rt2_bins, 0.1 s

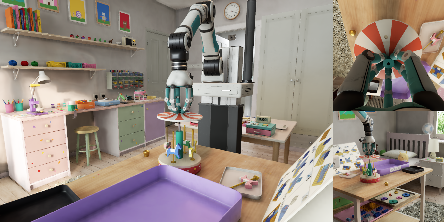R 634 121 240, 0 0 -100, 77 64 0, 21, tips 0 -20 146, 20 -7 146, 11 14 147, -10 14 147, -17 -5 146. Base. Camera 1311 545 362, -80 -58 -16, -58 81 -1

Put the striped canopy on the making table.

0 128 128 128 128 128 128 245 128 128 128 128 128 128 128 128 128 128 128 128 128 128 128 128 128 128
